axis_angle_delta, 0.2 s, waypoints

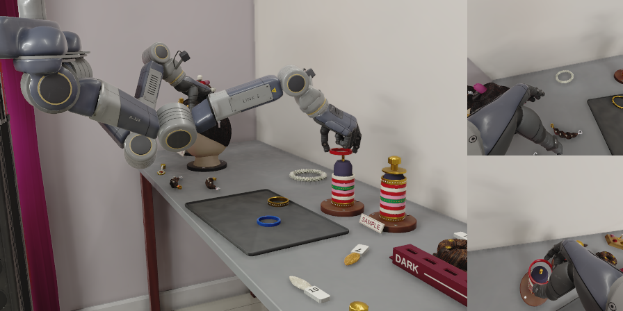R 770 -125 930, 18 38 -91, 89 -45 -1, 36, tips 15 11 125, 15 81 126, 6 44 68, -10 41 61, -21 40 55. L 475 220 982, 16 -30 -94, -88 -48 0, 96, tips 15 12 123, 21 -106 124, 4 -106 125, -13 -107 122, -28 -104 102. Base. Camera 228 -1309 1209, 21 95 -22, 98 -22 -3

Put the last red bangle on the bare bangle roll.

right position: 0.5 -0.3 0.0; rotation: 0.11 -0.79 -0.60 0.6; gripper: 2.3; thumb: 0.0 0.5 0.0; index: 0.0 -0.4 0.0; middle: 0.0 0.0 0.1; ring: 0.0 0.0 0.1; little: 0.1 -0.1 0.2
left position: -0.1 0.1 0.0
base: 0.0 0.0 0.0
